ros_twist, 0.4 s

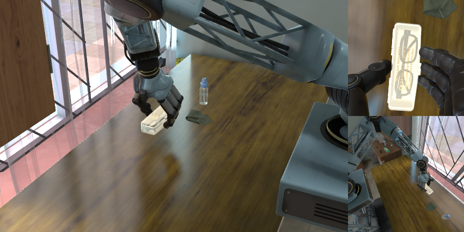R 641 -209 85, 1 -35 -94, -100 -4 0, 49, tips 0 -36 176, 30 31 177, 0 36 178, -30 35 178. Camera 70 902 752, 37 -80 -48, -91 -43 0

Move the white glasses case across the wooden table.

twist: {linear: {x: 0.196, y: 0.097, z: -0.004}, angular: {x: 0.00, y: 0.00, z: 0.00}}
gripper: {position: 0.034}
thumb: {thumb_x: 0.000, thumb_y: 0.000, thumb_z: 0.000}
index: {index_x: 0.000, index_y: 0.000, index_z: 0.000}
middle: {middle_x: 0.000, middle_y: 0.000, middle_z: 0.000}
ring: {ring_x: 0.000, ring_y: 0.000, ring_z: 0.000}
